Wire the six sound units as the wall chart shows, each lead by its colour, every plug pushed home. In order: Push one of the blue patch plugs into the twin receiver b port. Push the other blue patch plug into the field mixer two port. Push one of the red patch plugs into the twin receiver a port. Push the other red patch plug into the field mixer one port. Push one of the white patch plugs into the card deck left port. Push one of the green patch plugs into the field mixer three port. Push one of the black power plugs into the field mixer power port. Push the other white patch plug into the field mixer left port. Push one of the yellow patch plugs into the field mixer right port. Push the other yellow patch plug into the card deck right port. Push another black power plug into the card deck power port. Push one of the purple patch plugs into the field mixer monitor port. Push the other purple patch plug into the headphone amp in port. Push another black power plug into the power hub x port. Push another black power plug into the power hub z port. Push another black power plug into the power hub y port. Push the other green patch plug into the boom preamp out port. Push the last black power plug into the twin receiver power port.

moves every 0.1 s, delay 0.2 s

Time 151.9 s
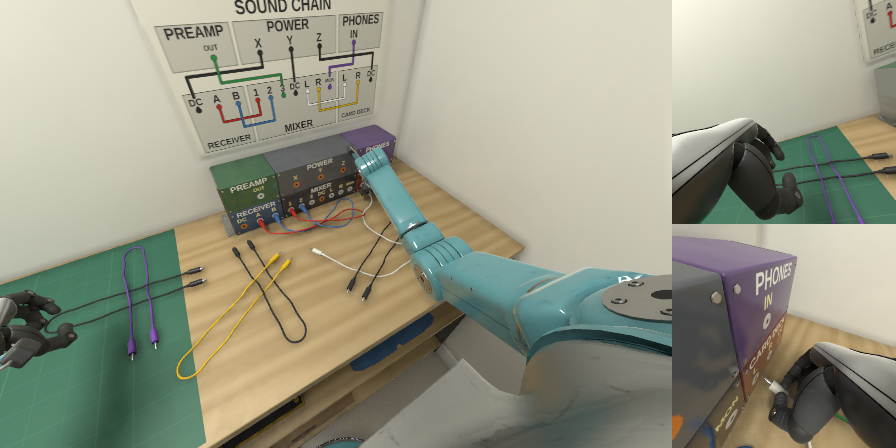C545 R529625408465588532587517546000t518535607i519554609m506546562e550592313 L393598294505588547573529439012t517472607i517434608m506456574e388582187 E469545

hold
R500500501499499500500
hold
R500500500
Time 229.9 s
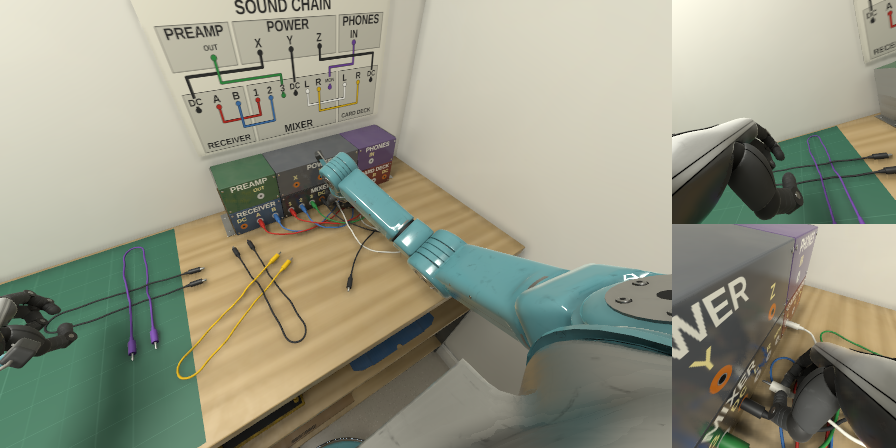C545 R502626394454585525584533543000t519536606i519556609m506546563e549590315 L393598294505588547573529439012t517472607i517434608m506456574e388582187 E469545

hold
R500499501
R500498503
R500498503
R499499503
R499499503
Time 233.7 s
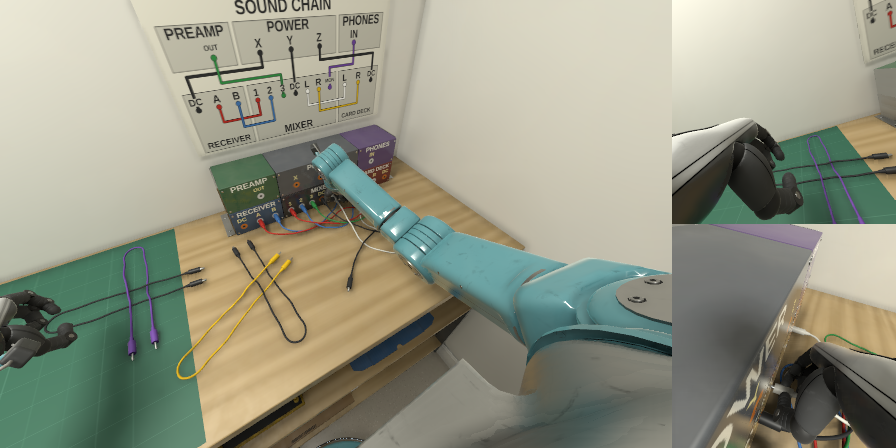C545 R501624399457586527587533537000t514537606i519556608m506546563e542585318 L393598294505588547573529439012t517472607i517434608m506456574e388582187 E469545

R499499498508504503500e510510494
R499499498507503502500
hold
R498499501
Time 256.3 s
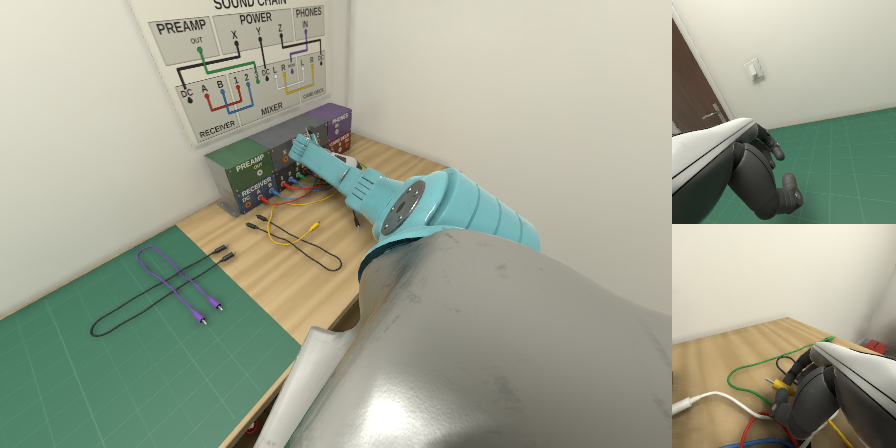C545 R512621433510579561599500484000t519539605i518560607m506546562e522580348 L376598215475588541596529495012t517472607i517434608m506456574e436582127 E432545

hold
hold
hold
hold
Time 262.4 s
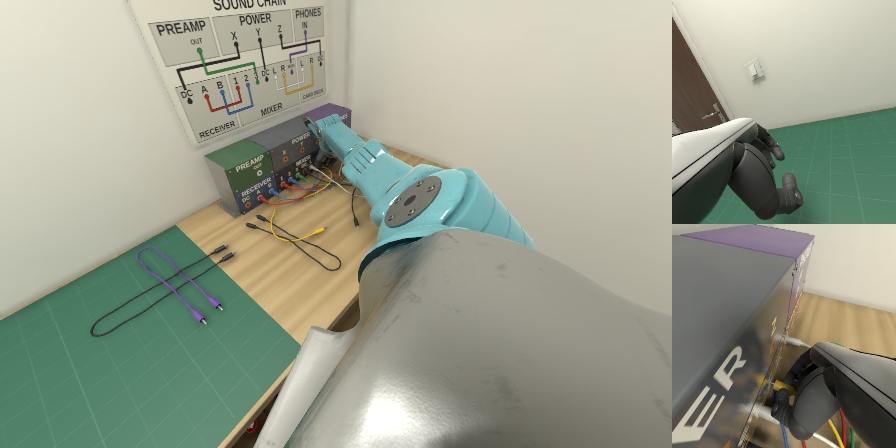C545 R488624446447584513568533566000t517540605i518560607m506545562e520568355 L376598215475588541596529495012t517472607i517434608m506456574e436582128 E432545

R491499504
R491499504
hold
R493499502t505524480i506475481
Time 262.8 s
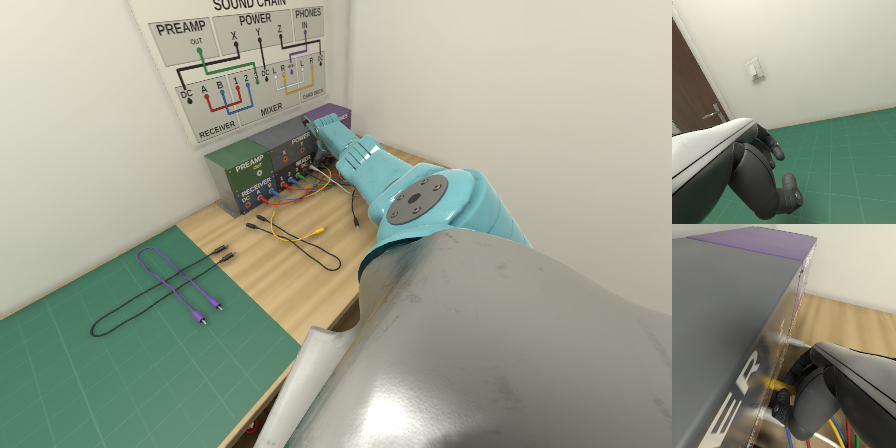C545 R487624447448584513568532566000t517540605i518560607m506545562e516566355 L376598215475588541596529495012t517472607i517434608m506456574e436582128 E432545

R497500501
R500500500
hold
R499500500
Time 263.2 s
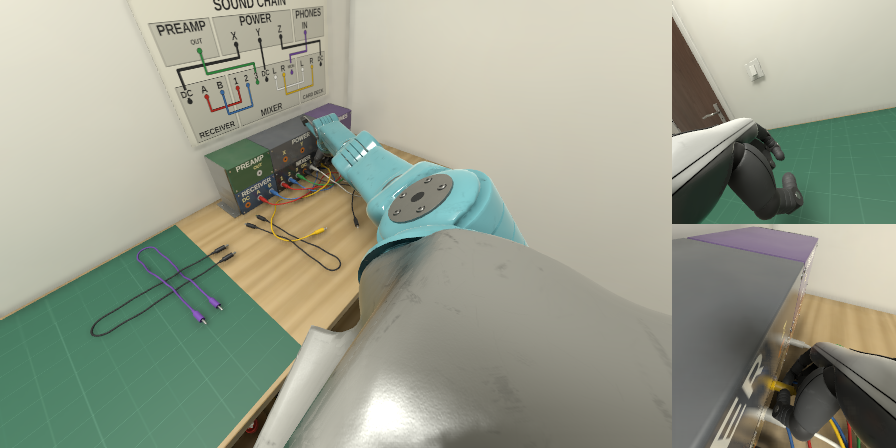C545 R487624448447584514568532566000t516540605i518560607m506545562e515565355 L376598215475588541596529495012t517472607i517434608m506456574e436582128 E432545

hold
hold
R499500500t503514491i503486492
Rt500501500i500499500
R500497500t500499500i499500500
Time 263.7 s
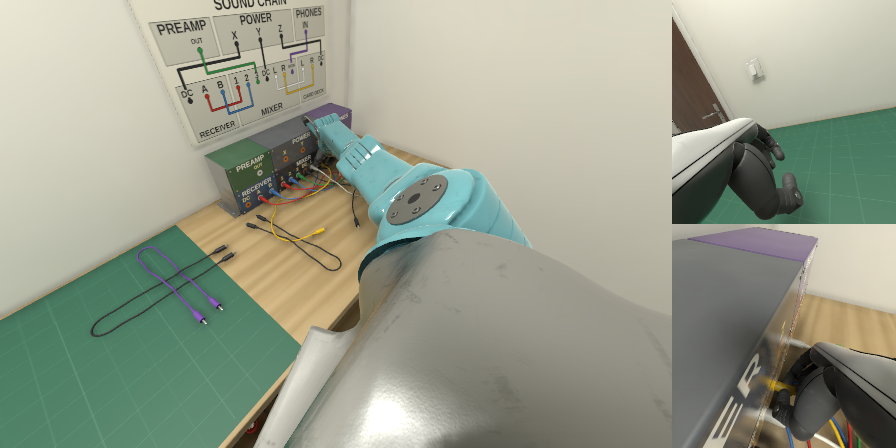C545 R488624448447584514568532566000t516540605i518560607m506545562e517566355 L376599215475588541596529495012t517472607i517434608m506456574e436582127 E432545

R499493500i499500500
R499486500t500499499i500500499
R500480499t500498500i500500499
R500475499t500491501i500505498m500499503
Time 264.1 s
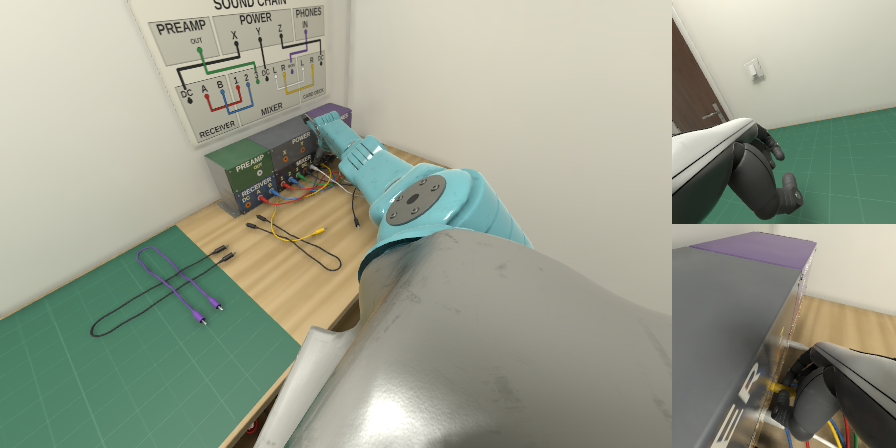C545 R488622447447584513568532566000t516539605i518563609m506545563e518566354 L376598215475588541596529495012t517472607i517434608m506456574e436582127 E432545

R500473500t500491502i499504500m500499507
R499470498t501493501m500498507
R497467495m500500506
R492462490i500499500m500500505
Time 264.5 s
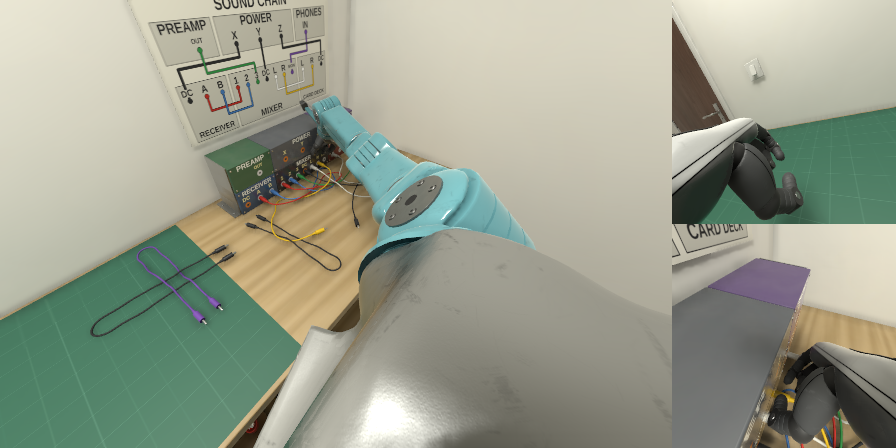C545 R487613447447584514568532566008t516532606i517566607m506544566e522565355 L376598215475588541596529495012t517472607i517434608m506456574e436582127 E432545

R487458485t500499500
R484458480e509494502
R484461479
R487469483m500500501
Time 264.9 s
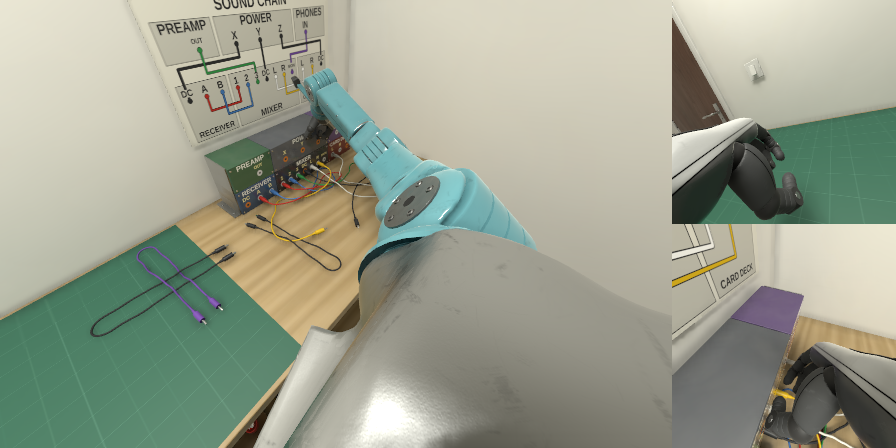C545 R483594442447584514568532566011t517529607i517566607m506543573e526563356 L376598215475588541596529495012t517472607i517434608m506456574e437582127 E432545

R491477489
R496488495
hold
R499500500
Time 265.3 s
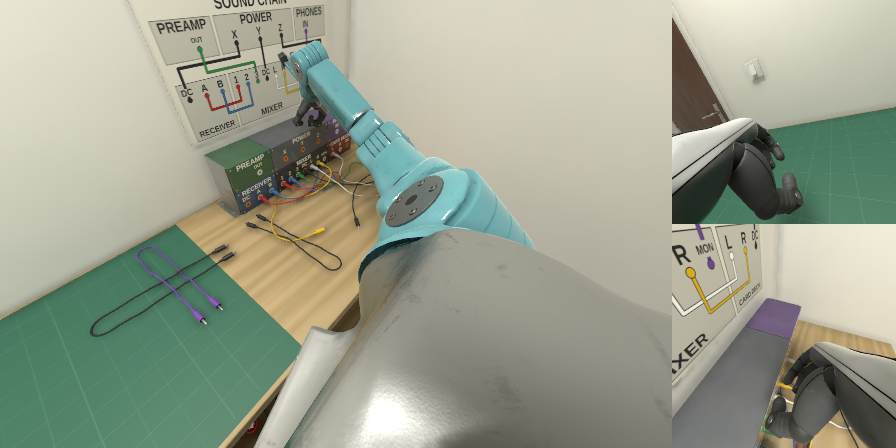C545 R479582436447584514568532566011t517528607i517566607m506543574e527561357 L376598215475588541596529495012t517472607i517434608m506456574e436582127 E432545

hold
R500500500
B498494501
B494484504
B490473507
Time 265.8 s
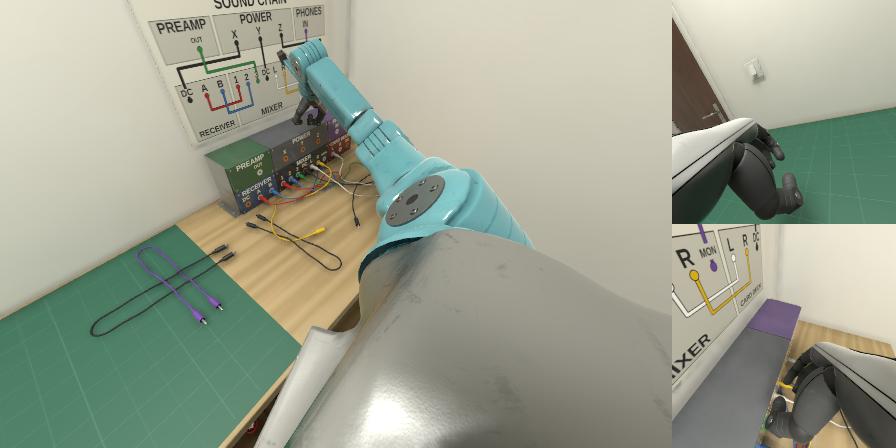C545 R478581436447584513568532566011t517528607i517566607m506543574e526560357 L376598215475588541596529495012t517472607i517434608m506456574e436582127 E432545

B487462509
B484453510
B481447512
B480443513
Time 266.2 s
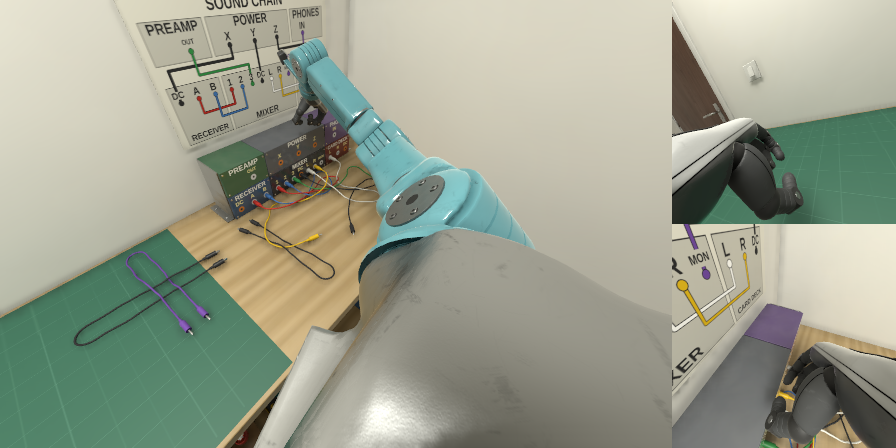C545 R478581436447584514568532566011t517528607i517566607m506543574e527560357 L376598215475588541596529495012t517472607i517434608m506456574e437582128 E432545

B479441513
B480441513
B481444513
B482449512
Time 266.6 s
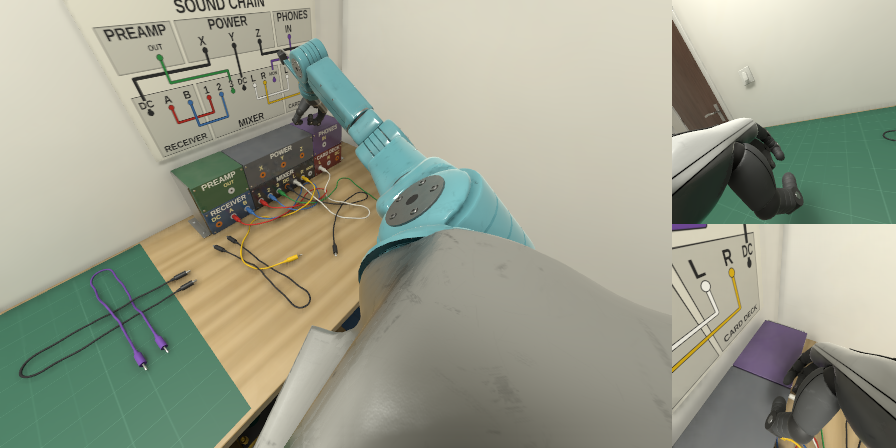C545 R478581436447584513568532566011t517528607i517566607m506543574e526560357 L376598215475588541596529495012t517472607i517434608m506456574e436582127 E432545

B484455511
B487463509
B491473506
B495485503
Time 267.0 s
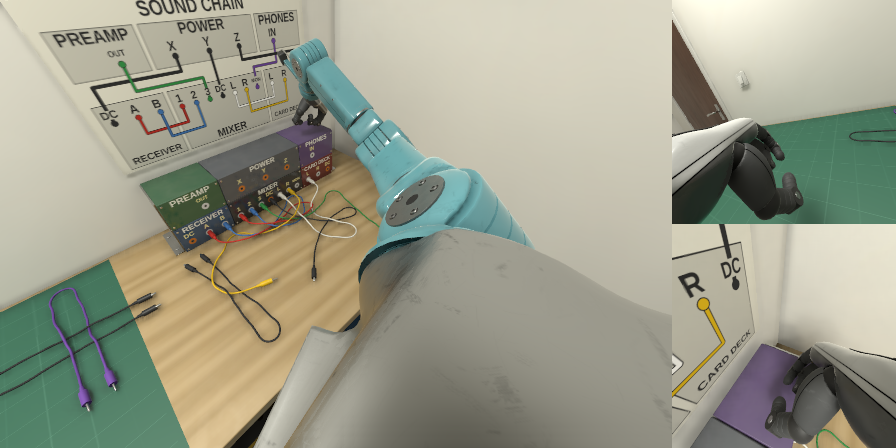C545 R478581436447584513568532566011t517528607i517566607m506543574e526560357 L376598215475588541596529495012t517472607i517434608m506456574e436582127 E432545

hold
hold
hold
hold
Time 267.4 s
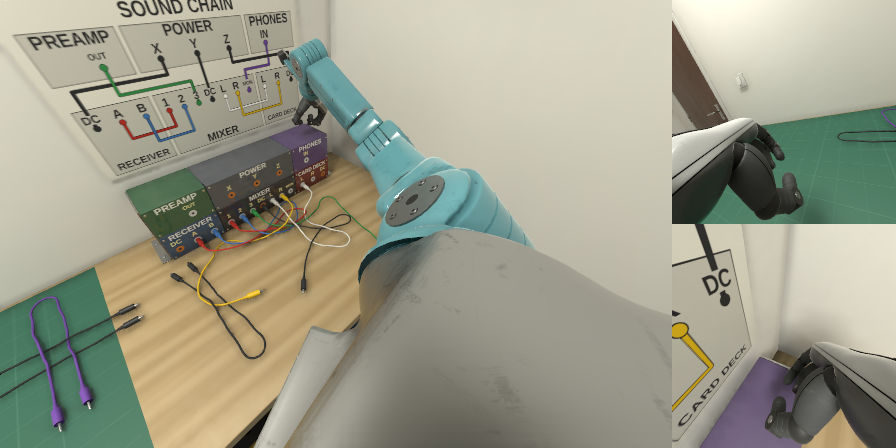C545 R478581436447584513568532566011t517528607i517566607m506543574e526560357 L376598215475588540596529495012t517472607i517434608m506456574e436582127 E432545

hold
hold
hold
R503498494500499500500
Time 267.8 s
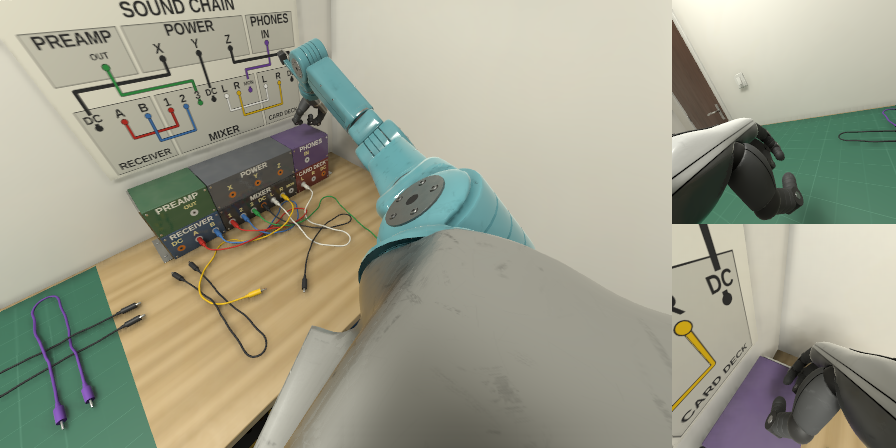C545 R478581436447584513568532566011t517528607i517566607m506543574e526560357 L376598215475588541596529495012t517472607i517434608m506456574e436582127 E432545

R505497488501498499500
R503495482503494496500
R499494479504489493500
R493492474506485491500
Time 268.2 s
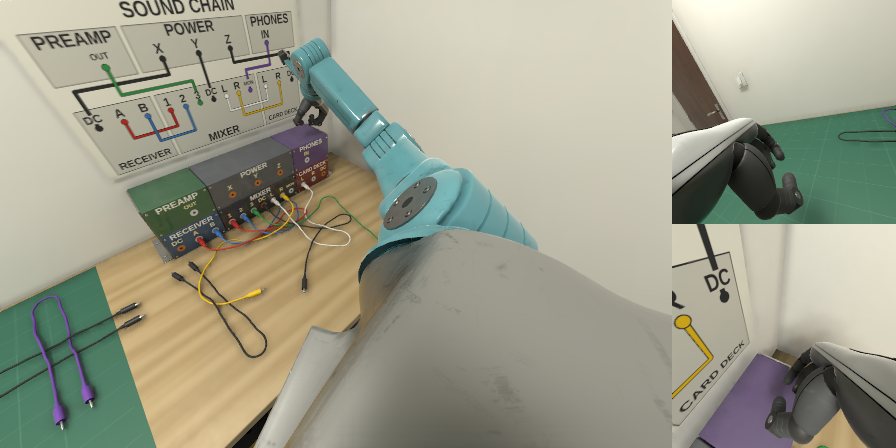C545 R480580432448584513567530568011t517528607i517566607m506543574e530561357 L376598215475588541596529495012t517472607i517434608m506456574e436582127 E432545

R489491470508482490500
R486490469509480490500
R484490469510480490500
R482490470511480491500
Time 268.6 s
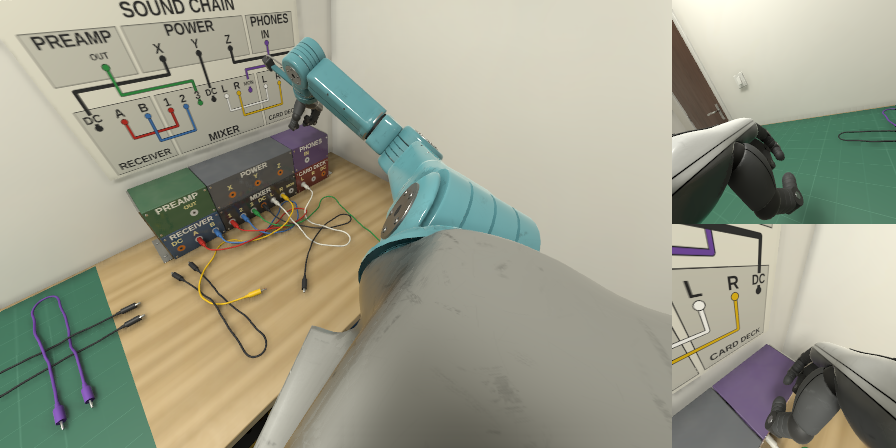C545 R476577421457590512552514584011t517528607i517566607m506543574e537562356 L376598215475588541596529495012t517472607i517434608m506456574e436582127 E432545

R481490471511480492500
R480491471511481493500e509497499
R479491471512481494500e507496500
R478491471513480495500e506498499
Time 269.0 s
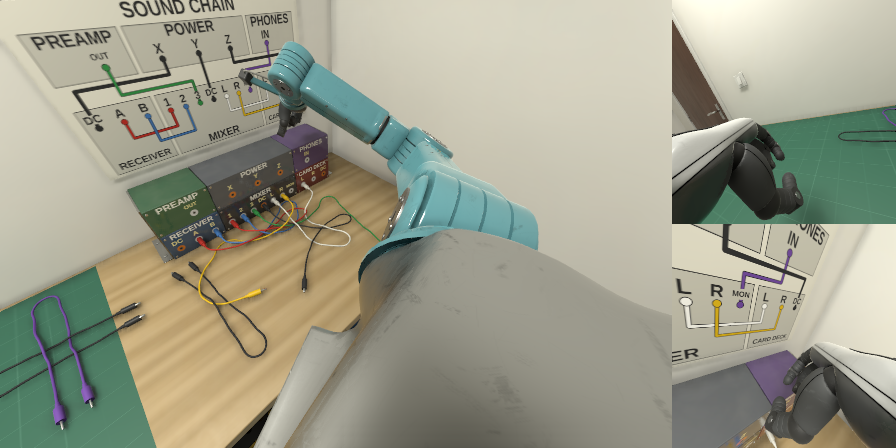C545 R470573409465592515529495596011t517528607i517566607m506543574e542562355 L376598215475588541596529495012t517472607i517434608m506456574e436582127 E432545

R478491471513480497500e505499499
R478491472513481498500
R477492472513481498500
R476492472514481500500
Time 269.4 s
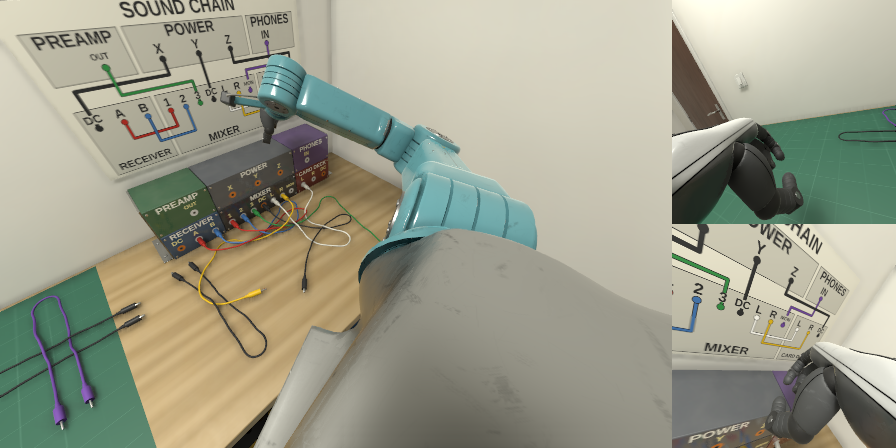C545 R459568396466591525496472596011t517528607i517566607m506543574e544560355 L376598215475588541596529495012t517472607i517434608m506456574e436582127 E432545

R476492472514480501500
R476493472513480502500
R477494473512481502500
R480495477511484503500e503501499
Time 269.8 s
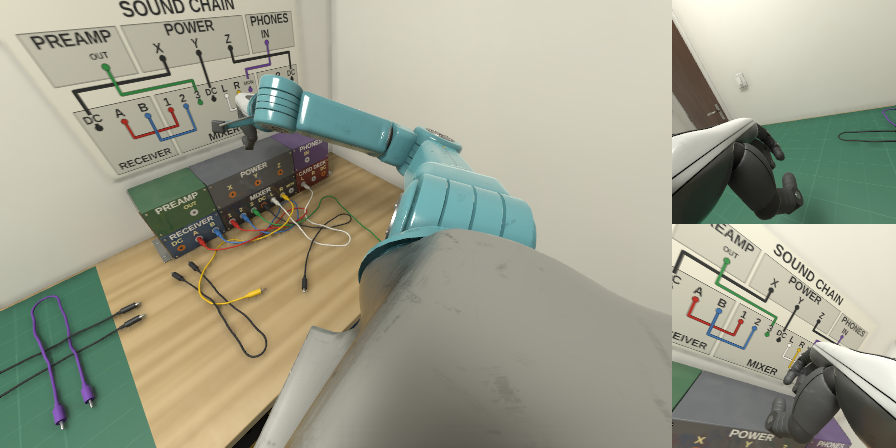C545 R449564384459585533469453583011t517528607i517566607m506543574e545561354 L376598215475588541596529495012t517472607i517434608m506456574e436582127 E432545

R483496482509488503500e500502499
R487499487504493502500e496502500
R490500490501497501500e493500502
R494501494e495499502
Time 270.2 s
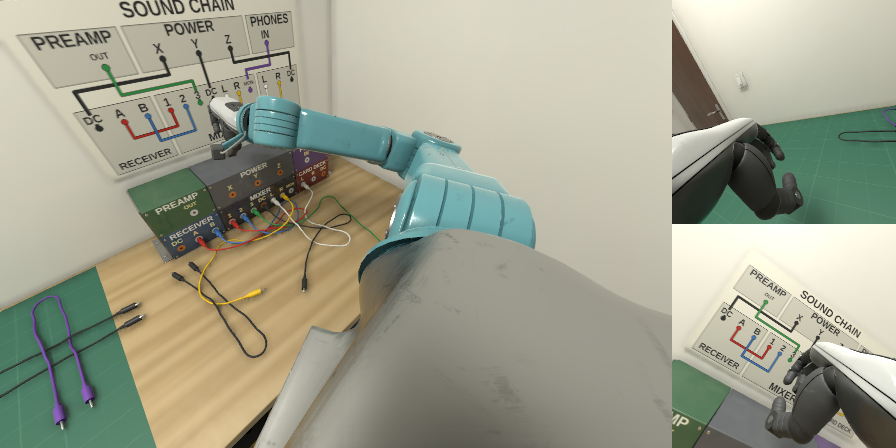C545 R440563375449578535455441567011t517528607i517566607m506543574e546562354 L376598215475588541596529495012t517472607i517434608m506456574e436582127 E432545

R498501498
hold
hold
hold
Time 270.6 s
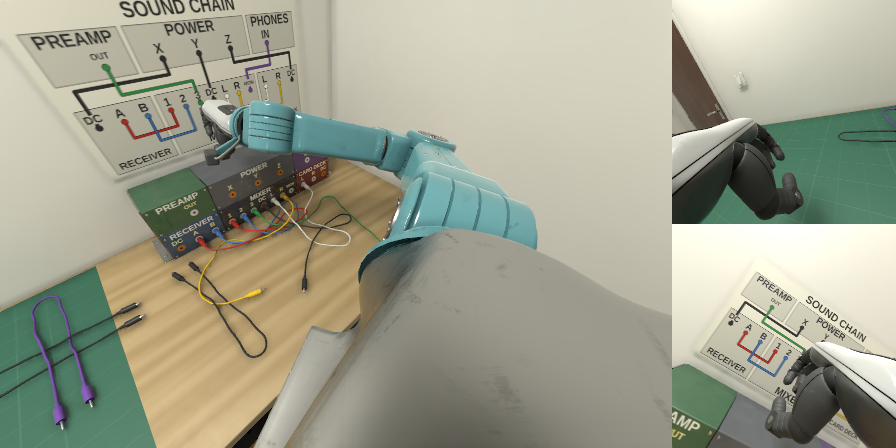C545 R438563373448578535454440566011t517528607i517566607m506543574e544562354 L376598215475588541596529495012t517472607i517434608m506456574e436582127 E432545

R497504496501498499500
R494509492502495498500
R491514487503491498500
R488518483504487497500
R485522476506484496500
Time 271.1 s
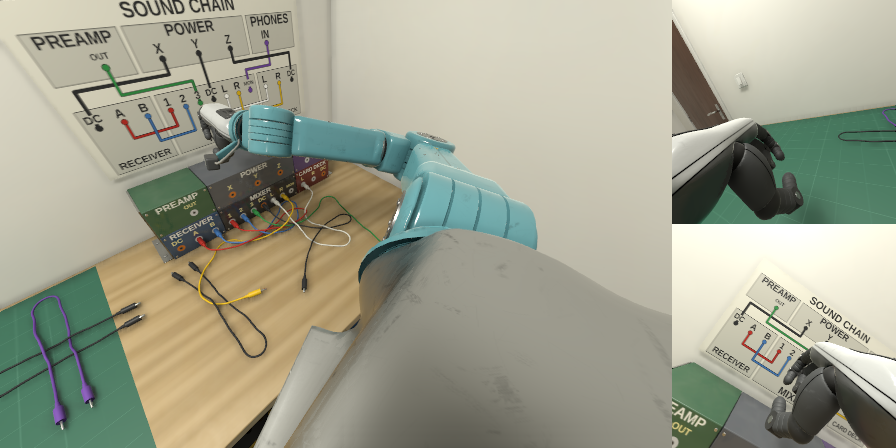C545 R437564372448578534452440564011t517528607i517566607m506543574e543563354 L376598215475588541596529495012t517472607i517434608m506456574e436582127 E432545

R483526470507482496500
R483526467508480497500
R484525466508480498500
R485523466509480498500
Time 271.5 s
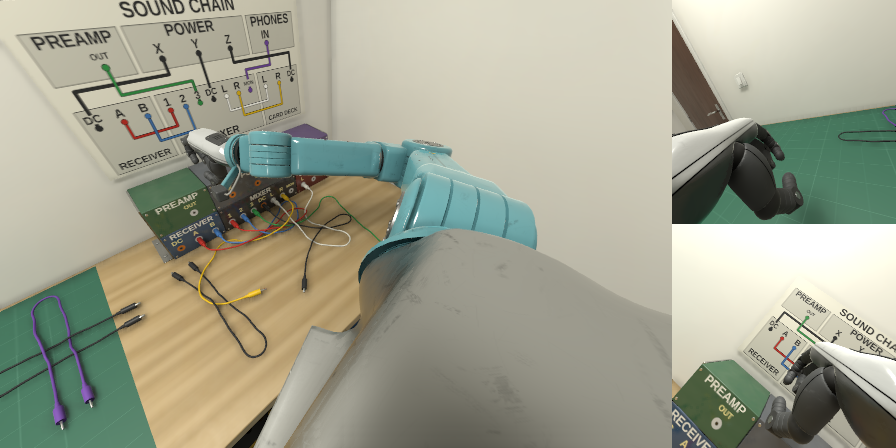C545 R431574361445579529435439546011t517528607i517566607m506543574e543566353 L376598215475588541596529495012t517472607i517434608m506456574e436582127 E432545

R485522465510480498500
R485520465512480499500
R485519466512480500500
R484517467513481499500
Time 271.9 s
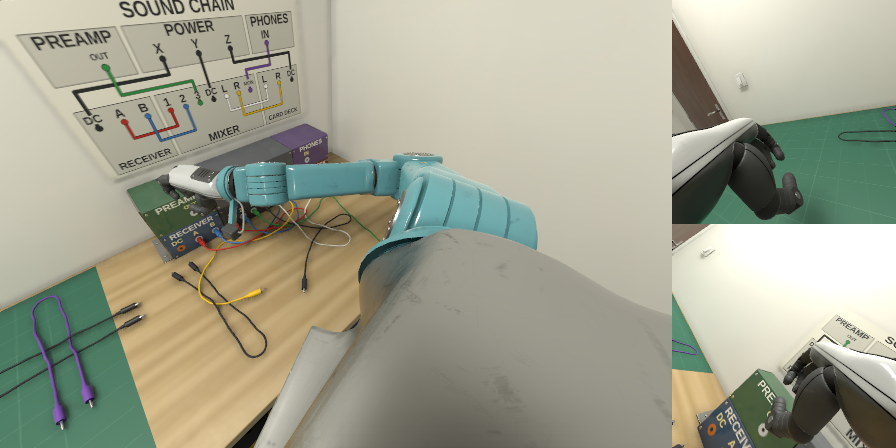C545 R424584346441577523424437515011t517528607i517566607m506543574e541571352 L376598215475588541596529495012t517472607i517434608m506456574e436582127 E432545

R484517469514482498500
R483516473514482497500
R482517477515482495500
R483517482515483493500
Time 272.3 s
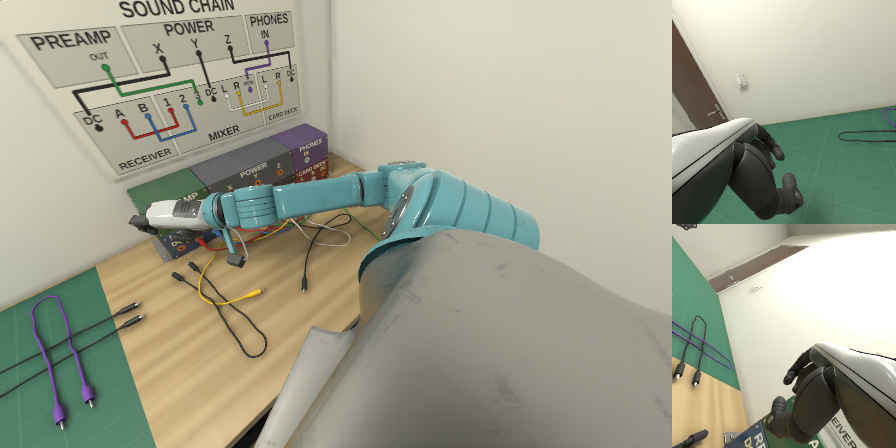C545 R417591333436574521423438485011t517528607i517566607m506543574e534574351 L376598215475588540596529495012t517472607i517434608m506456574e436582127 E432545

R485518486515484490500
R489518491514484487500
R493517495512484485500
R498516499511484484500
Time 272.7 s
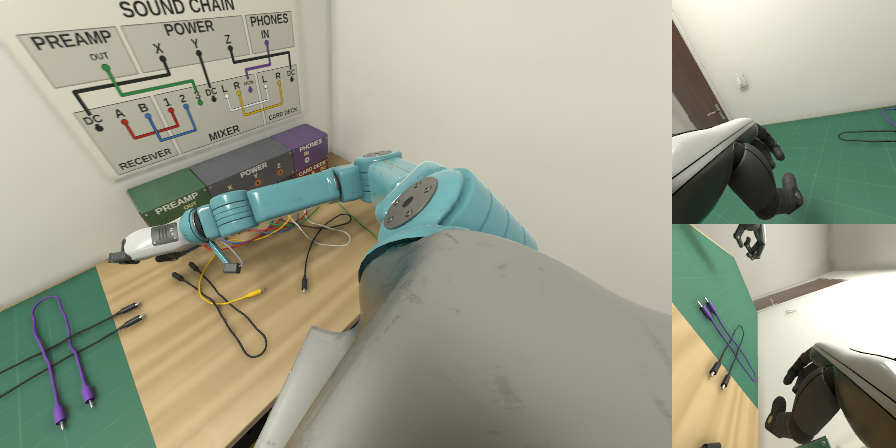C545 R410599324437575521426452453011t517528607i517566607m506543574e522569354 L376598215475588540596529495012t517472607i517434608m506456574e436582127 E432545

R502515500510484483500
R506514500508483483500
R510512499506483482500
R514510499504482482500
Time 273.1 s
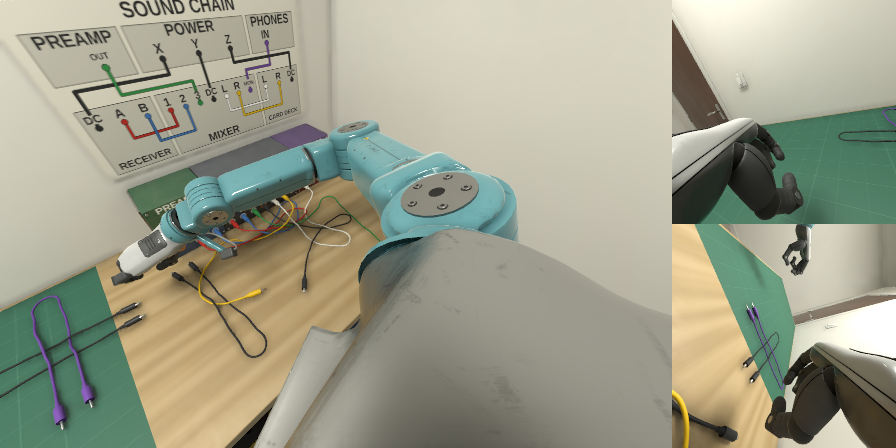C545 R408607322452585522434482427011t517528607i517566607m506543574e511557356 L376598215475588540596529495012t517472607i517434608m506456574e436582127 E432545

R517508498503482482500
R519506498502482482500
R520505497501482482500
R521503497499482482500
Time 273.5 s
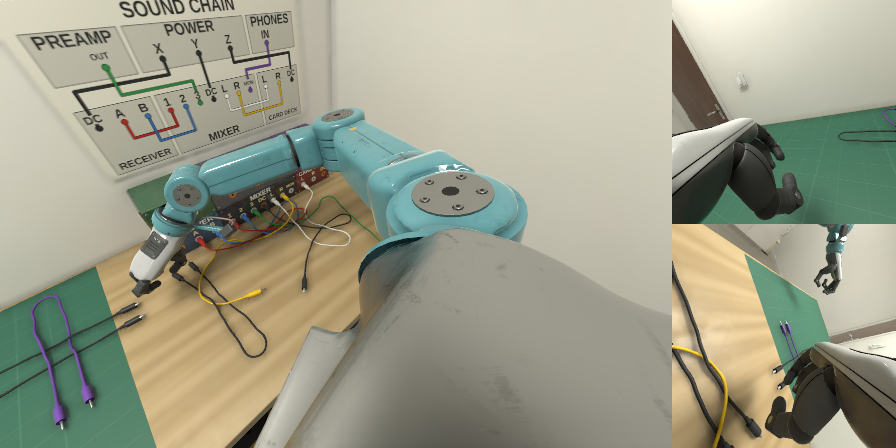C545 R414612322470594518453502412011t517528607i517566607m506543574e504553356 L376598215475588541596529495012t517472607i517434608m506456574e436582127 E432545

R523502496498482482500
R523501496498483483500e483497494
R524501496497483482500e483496493
R523502496497483482500e481500491
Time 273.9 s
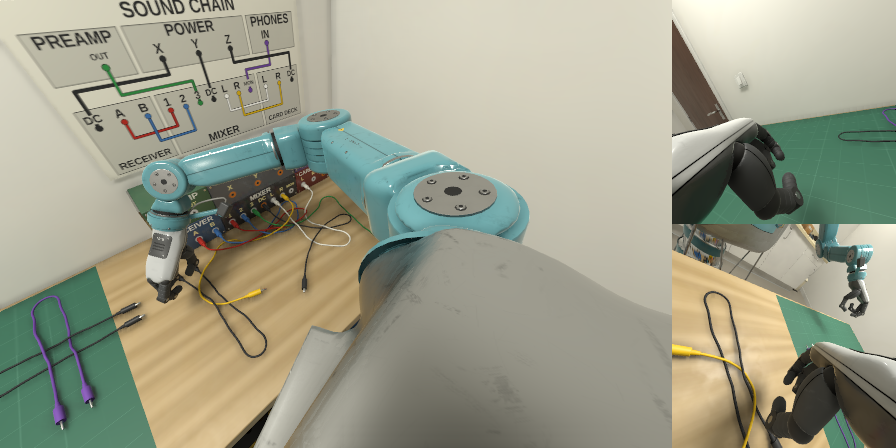C545 R425614320491599512481510402011t517528607i517566607m506543574e498552353 L376598215475588541596529495012t517472607i517434608m506456574e436582127 E432545

R523502496498483482500
R523503497499484481500
R522504497499484480500
R521506497501484480500
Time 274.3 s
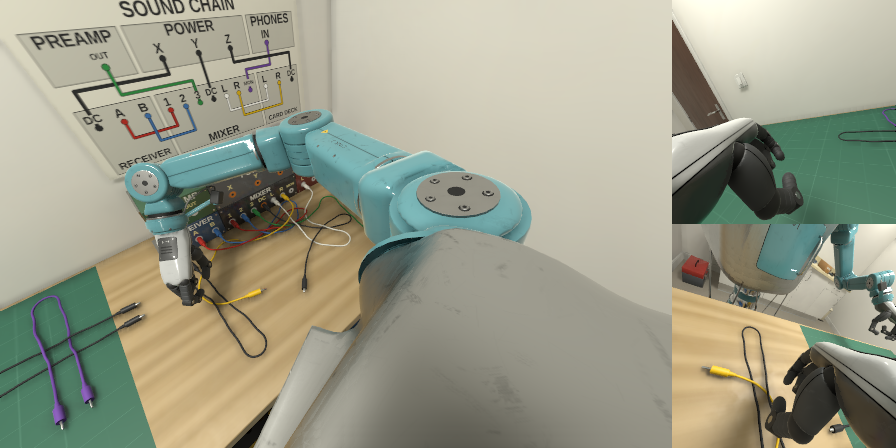C545 R436614318514599508509507401011t517528607i517566607m506543574e491552350 L376598215475588541596529495012t517472607i517434608m506456574e436582127 E432545

R520507497502485481500
R516507498503488484500
R512506499504491487500
R507505500504493491500
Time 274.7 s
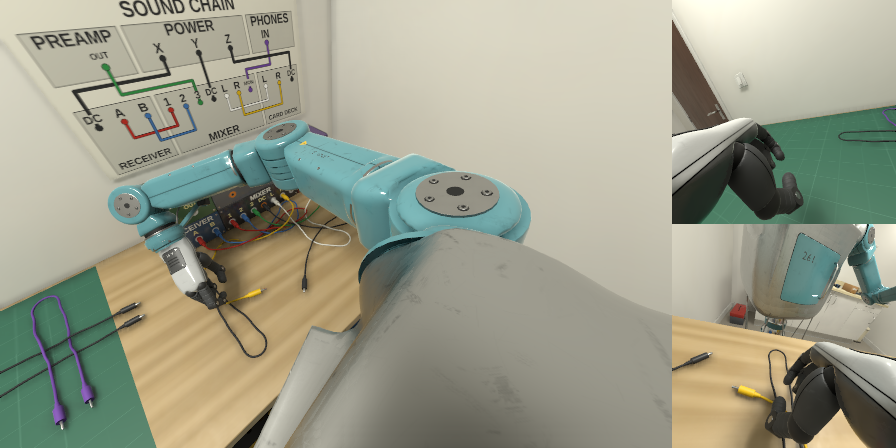C545 R446616317539591515533501406011t517528607i517566607m506543574e482555344 L376598215475588540596529495012t517472607i517434608m506456574e436582127 E432545

R504503500503496494500
R502502500502498497500
hold
hold
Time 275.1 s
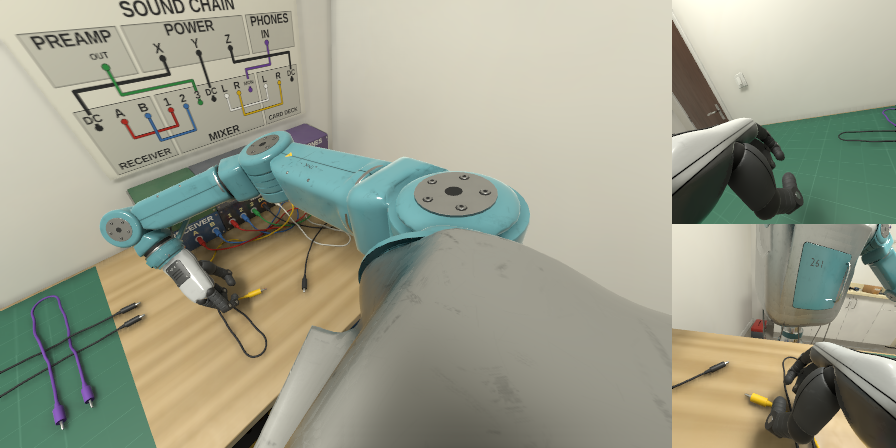C545 R450618317549584523543500410011t517528607i517566607m506543574e477557339 L376598215475588541596529495012t517472607i517434608m506456574e436582127 E432545

R500500500
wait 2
R506501503
R512502507
R517507509
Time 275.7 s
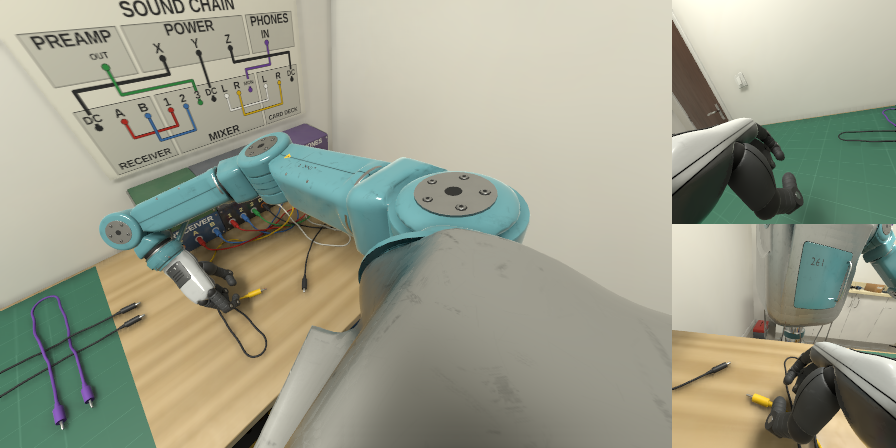C545 R450618317550583524544500410011t517528607i517566607m506543574e477557339 L376598215475588541596529495012t517472607i517434608m506456574e436582127 E432545

R517512509499499500500
R511514506e506503504
R504514503
R500513500
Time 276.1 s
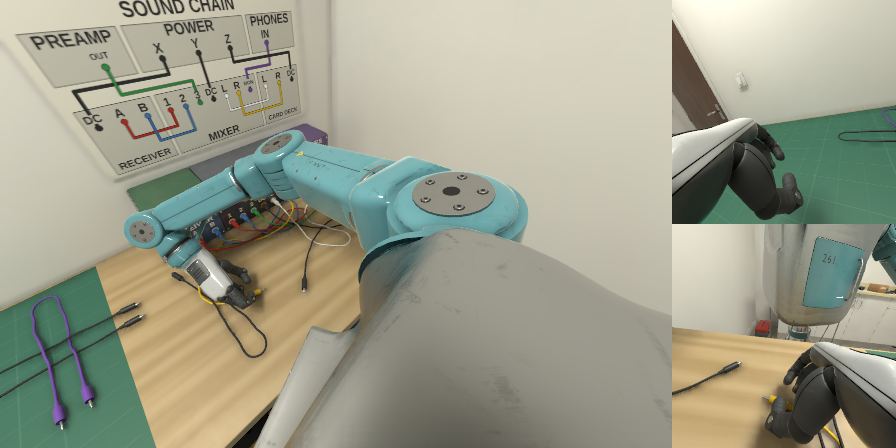C545 R457622321550583524544500410011t517528607i517566607m506543574e482558343 L376598215475588541596529495012t517472607i517434608m506456574e436582127 E432545

R499512499
R499510499
R499507500
R499505500
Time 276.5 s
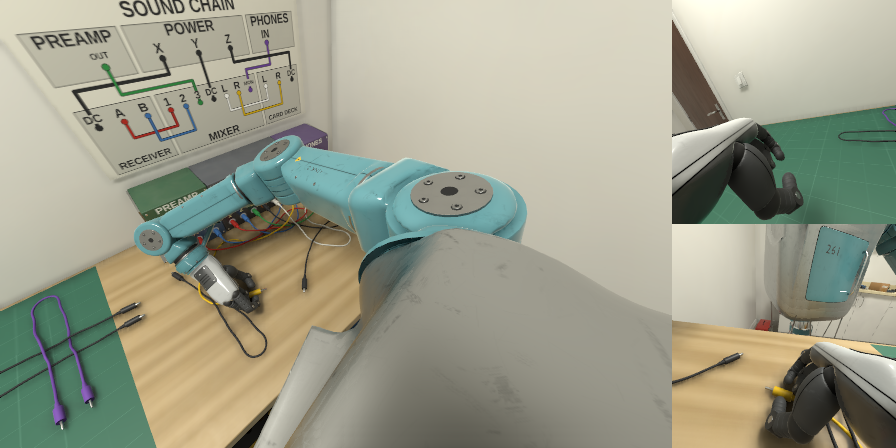C545 R457627321550583524544499410011t517528607i517566607m506543574e482560342 L376598215475588541596529495012t517472607i517434608m506456574e436582127 E432545

R500504500
hold
Rt499502500i500498500
Rt499505500i500496500
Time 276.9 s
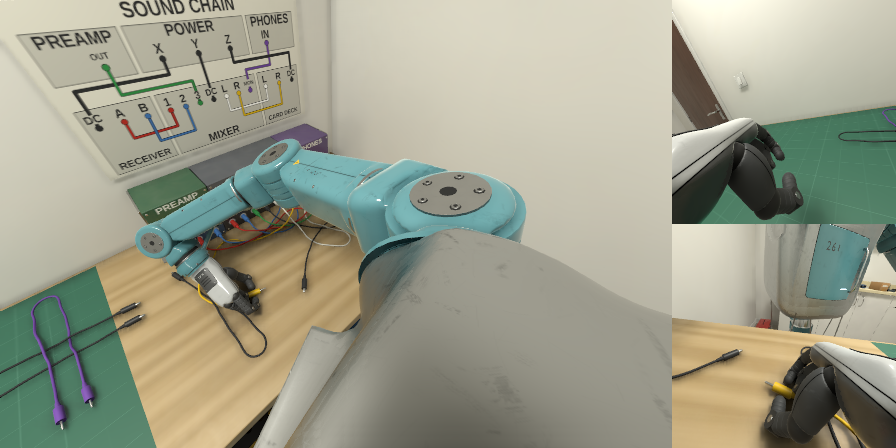C545 R457629321550583524544500410011t518528606i518565607m506543574e481561341 L376598215475588541596529495012t517472607i517434608m506456574e436582127 E432545

hold
Ri500496501
Ri500496501
Ri500496501
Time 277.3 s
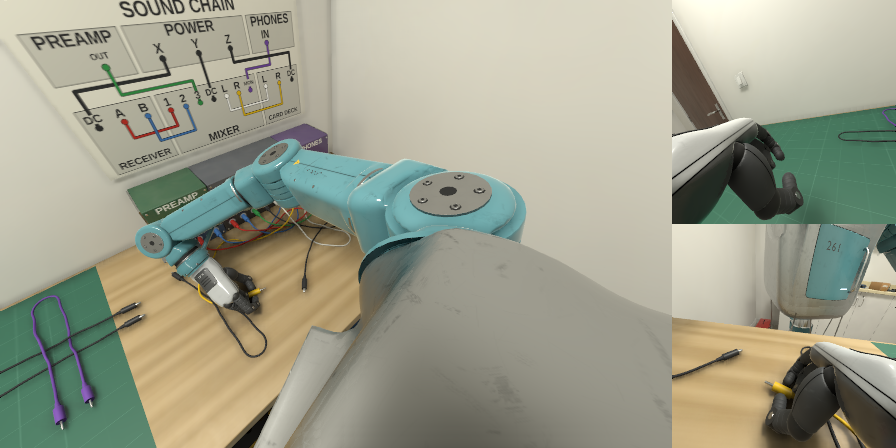C545 R457629321550583524544500410006t518532606i518563607m506543574e481561341 L376598215475588541596529495012t517472607i517434608m506456574e436582127 E432545

Rt499502500i500495500
Rt500503500i501495500
Rt500499500i500499500
Rt501510495i502491495m500500499
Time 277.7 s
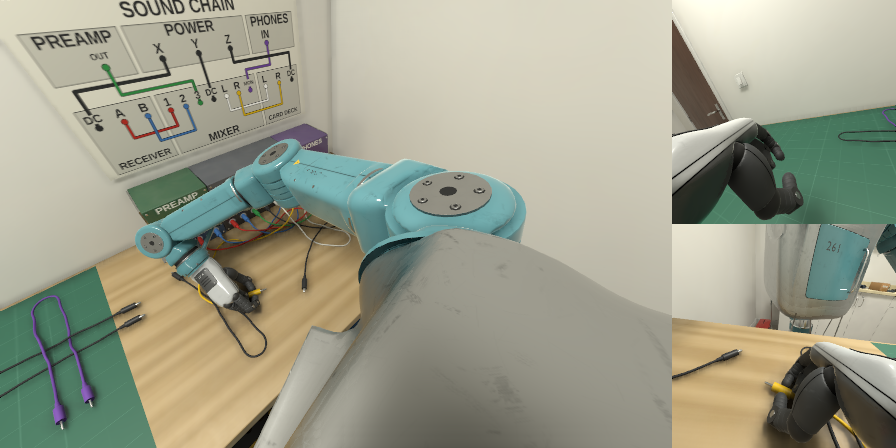C545 R457628321550583524544499410002t518533606i518558608m506543574e481561341 L376598215475588541596529495012t517472607i517434608m506456574e436582127 E432545

Rt502521487i504482487m500500497
Rt503527481i505477481m500500497
Rt503526482m500500497
R500499500t504527481i506475480m500500497
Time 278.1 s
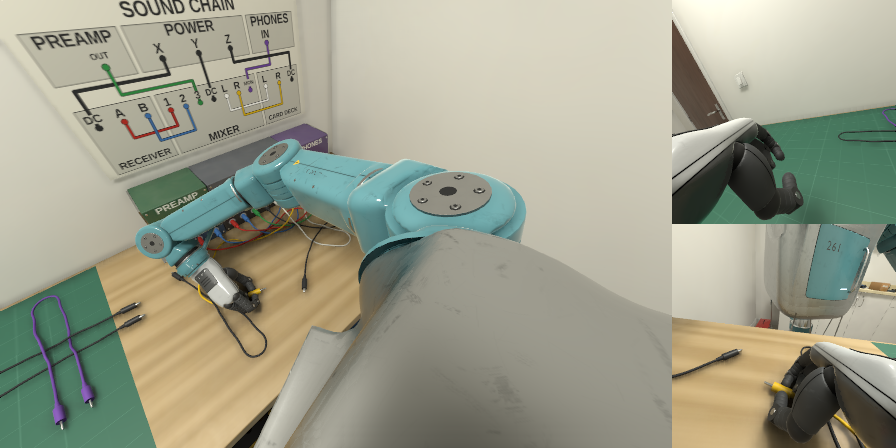C545 R457629321550583524544499410000t519535605i519556607m506543572e481561341 L376598215475588541596529495012t517472607i517434608m506456574e436582127 E432545

R500496500m500500497
R501490500m500500497
R501486500t503523484i505477482m500500497
R500483500t503520487i505480485m500500497
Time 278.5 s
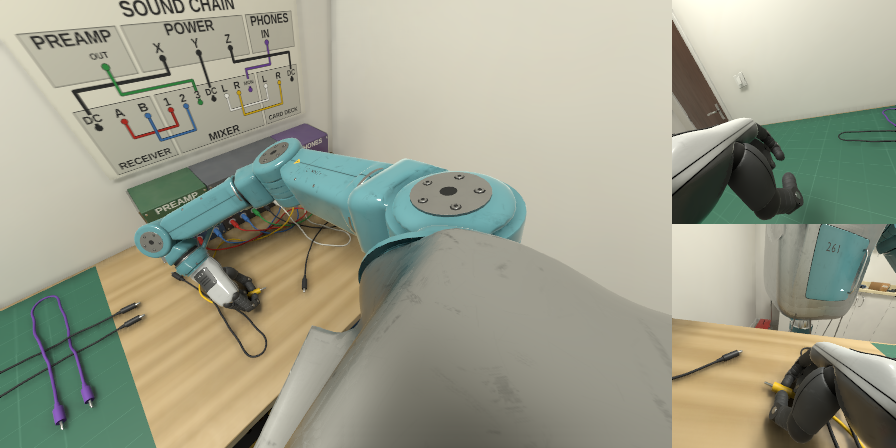C545 R457627321550583524544500410000t518536606i518557608m507543568e481561341 L376598215475588541596529495012t517472607i517434608m506456574e436582127 E432545

R500483501t502516490i504483488m500500497
R500489500t502512493i503486492m500500497
Ri503487492
Rm500501499
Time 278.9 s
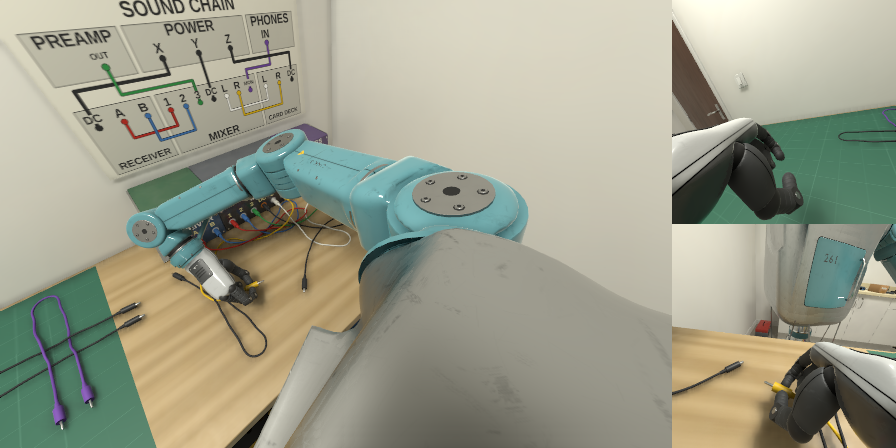C545 R457621321550583524544500410000t518536606i518557608m507543564e483558344 L376598215475588541596529495012t517472607i517434608m506456574e436582127 E432545

hold
B500500499
B500500490
B500501474
B499501458
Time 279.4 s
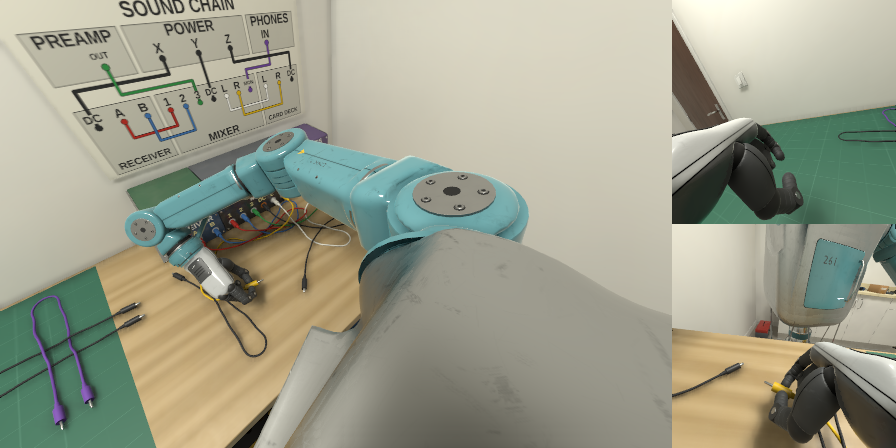C545 R457620321550583524544500410000t518536606i518557608m507544563e483558344 L376598215475588541596529495012t517472607i517434608m506456574e436582127 E432545

B499500445
B499500439
B499500438
B499500444
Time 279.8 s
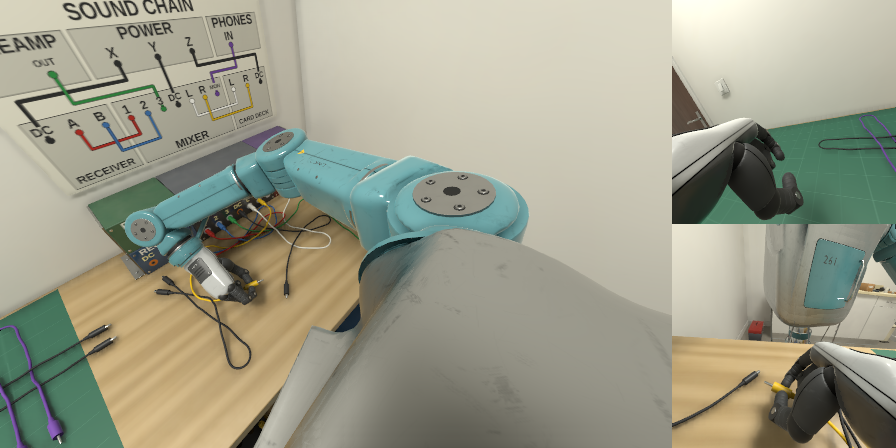C545 R457620321550583524544500410000t518536606i518557608m507544563e483558344 L376598215475588541596529495012t517472607i517434608m506456574e436582128 E432545

B500501455
B500501471
B500500488
hold
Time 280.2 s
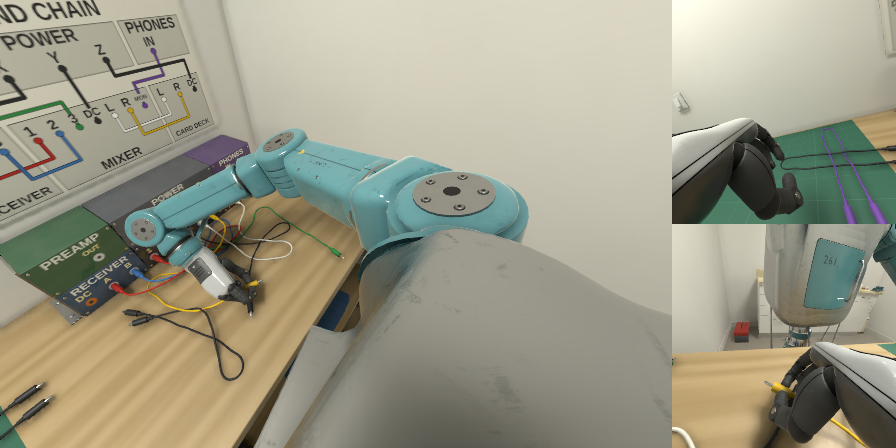C545 R457620321550583524544499410000t518536606i518557608m507544563e483558344 L376598215475588540596529495012t517472607i517434608m506456574e436582127 E432545

hold
hold
hold
hold
